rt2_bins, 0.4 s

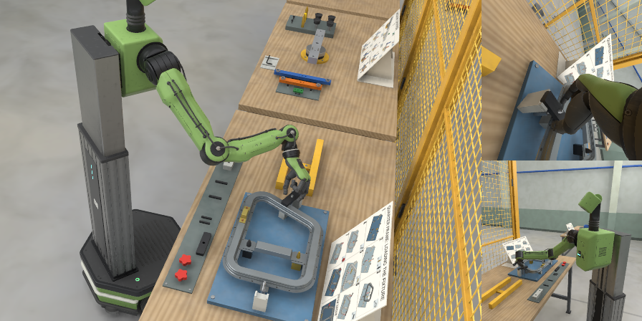R 377 -610 80, -47 -19 -86, 33 -94 4, 26, tips 15 18 124, 15 76 125, 6 44 74, -10 40 66. Base. Camera -646 -1652 1403, 46 62 -63, 84 -54 8

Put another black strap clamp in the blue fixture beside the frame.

0 137 140 156 123 133 151 185 128 128 128 128 128 128 128 128 129 128 128 128 128 128 128
